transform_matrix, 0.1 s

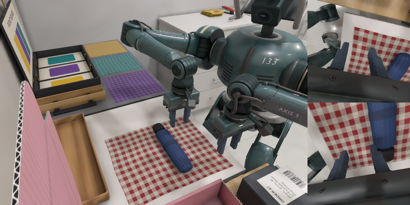R 361 -101 64, 1 0 -100, 93 -38 1, 43. L 357 82 67, -1 1 -100, 93 -37 -1, 40. Base. Camera 833 230 553, -58 -57 -58, -69 72 0
right matrix: 0.378 0.926 0.007 0.361 0.926 -0.378 0.000 -0.101 0.002 0.007 -1.000 0.064; gripper: 0.043
left matrix: 0.374 0.927 -0.006 0.357 0.927 -0.374 0.009 0.082 0.006 -0.009 -1.000 0.067; gripper: 0.040
base: 0.000 0.000 0.000

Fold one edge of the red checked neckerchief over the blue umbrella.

right matrix: 0.378 0.926 0.001 0.308 0.926 -0.378 -0.006 -0.120 -0.006 0.003 -1.000 0.055; gripper: 0.041
left matrix: 0.374 0.927 -0.006 0.354 0.927 -0.374 0.007 0.075 0.005 -0.009 -1.000 0.044
